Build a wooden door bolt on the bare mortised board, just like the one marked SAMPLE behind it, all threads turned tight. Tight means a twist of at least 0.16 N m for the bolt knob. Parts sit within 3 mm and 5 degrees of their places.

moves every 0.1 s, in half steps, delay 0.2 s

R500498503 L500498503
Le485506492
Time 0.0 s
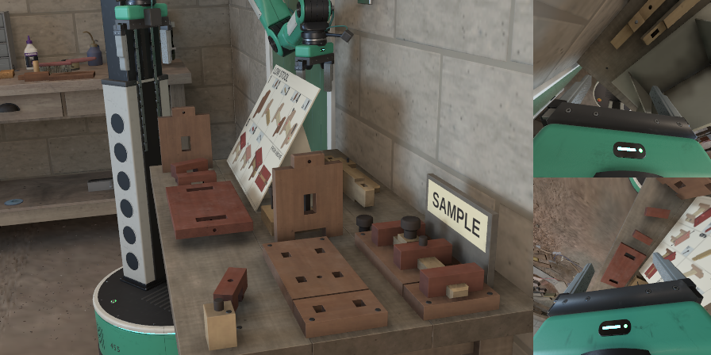C517 R434545608499600500564500577110e341491611 L532575671500600500437500422110e516545761

Le461514484
Le443520477
Le439518476
L499500504e455512479
hold
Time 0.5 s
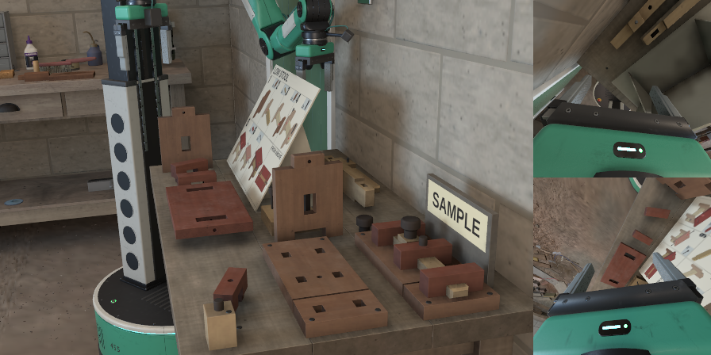C517 R434545608499600500564500577110e341491611 L532575671500600500437500422110e506548757

hold
hold
hold
R499500504500506500500 L500494503500500500460
R502514515502532501500 L503480500500502500460
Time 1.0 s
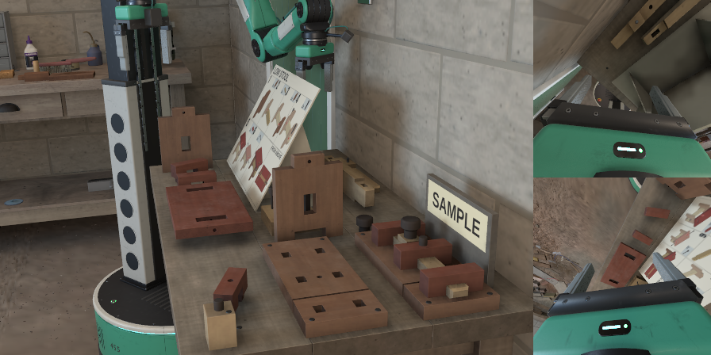C517 R434545608499600500564500577110e341491611 L532575671500600500437500422110e503549756

R508530528502562501500 L508468497500508497460
R511540533502578504500 L518490489501520496471
R512542535502582504500 L527522481501530496500
R512544535502582504500e520564523 L533548478501534496500
R512542535502584504500e519566527 L533560478502536494500
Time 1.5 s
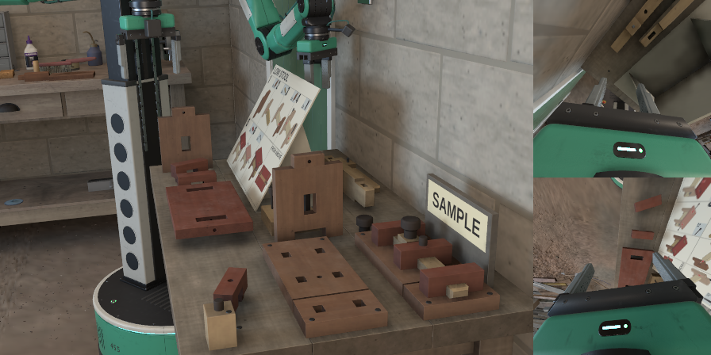C517 R436553613498600502594501534110e345501613 L535574668502600501427503431056e507546754

R511542536502584507500e520564528 L530564475502536494500
R511542536502584507500e521562531 L530564475501536493500
R512542535500584506500e519562536 L531566477501536493500
R511542533499582507500e520562538 L531566479502536494500
R511540533501582508500e521552534 L528560480504532495500
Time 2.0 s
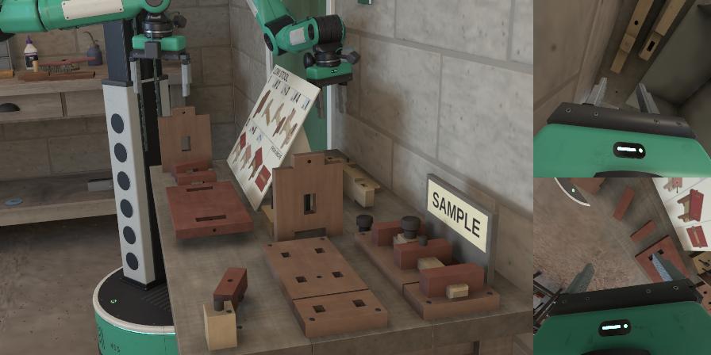C517 R439565622496600506591507459110e349518621 L544591662508600502409509458056e514542751

R512540535501582508500e520536523 L524552481504528495500
R511542536499584510500e520536526 L513540488500518497500
R512542535496584510500e518530521 L503528497498506499500
R511542536496582510500e517532526 L497514503
R512540535498582511500e519530524 L499504504
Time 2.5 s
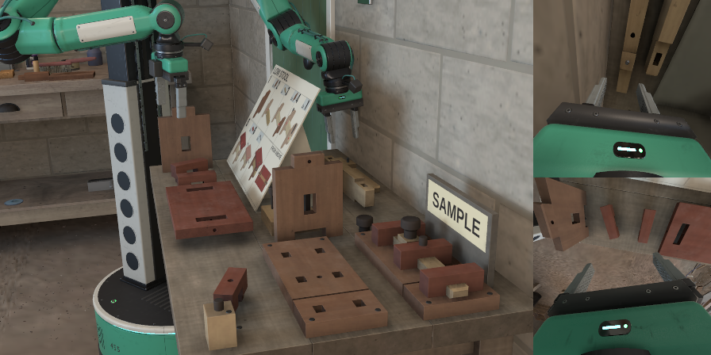C517 R442577630493599510536512408110e354528629 L549604657512599503403512477056e515538746

R511542536498584511500e519532527
R514542533498582511500e517526520
R512542535497582513500e517528523
R511540533497582513500e519532533
R511542533495582514500e518528529
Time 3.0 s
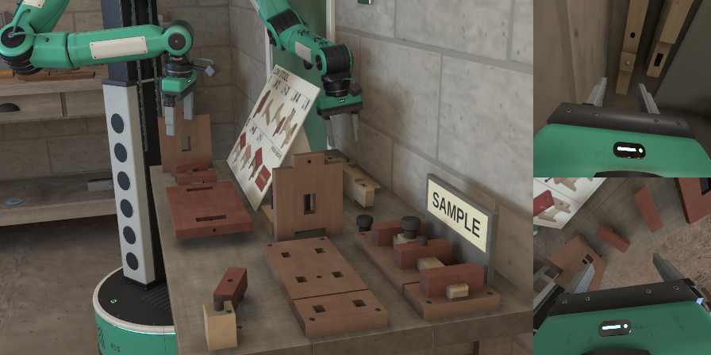C517 R446588639491599514462509408110e358536636 L549605657512599503403512477056e515538745

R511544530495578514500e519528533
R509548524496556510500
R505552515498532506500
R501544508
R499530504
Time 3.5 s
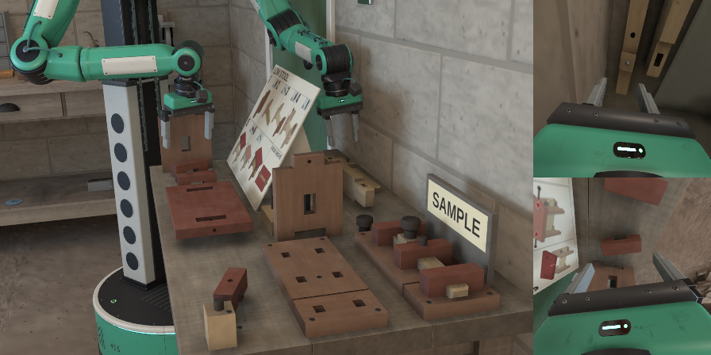C517 R448601645489598516417500444110e362543644 L549605658512599503403512477056e515538745

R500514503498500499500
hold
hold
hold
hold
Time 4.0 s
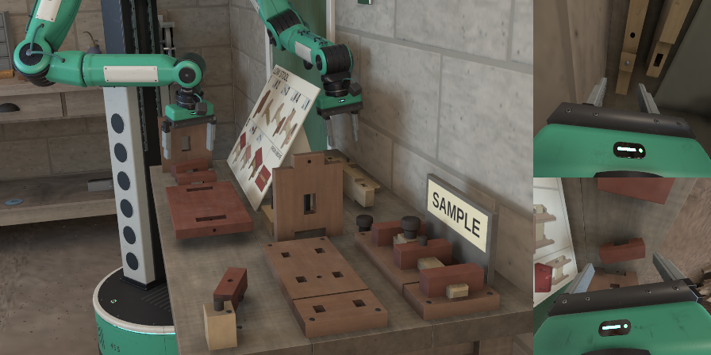C517 R448606645489598516417500445110e362544646 L549605657512599503403512477056e515538745

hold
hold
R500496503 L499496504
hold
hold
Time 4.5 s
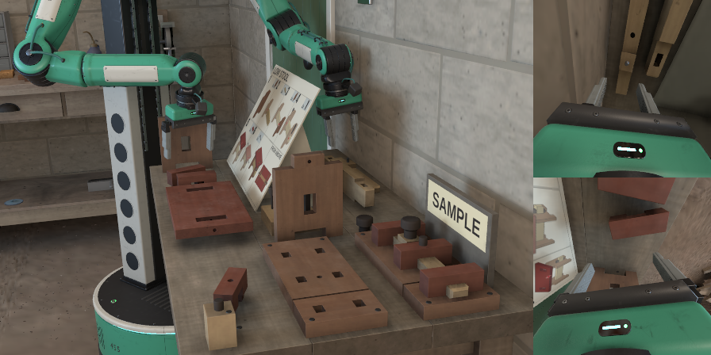C517 R448605645490598516417500445110e362544646 L549604657512599503403512477056e515538746

hold
R497500470491502495500 L502514501
R496504441481504489500 L503530500
R495508432478504486500 L503534500
R496512441481504486500 L500530500
R496520462487502491500 L500528503
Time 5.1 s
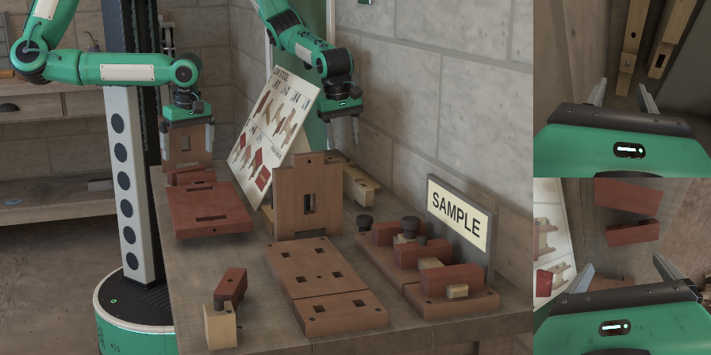C517 R448606639493599510416500446110e359542644 L550608658512599503403512477056e515538745

R498528485 L499528504
R500532497 L499530504
R502532501 L500530503
R500530503 L499524502
R500524503 L499520502
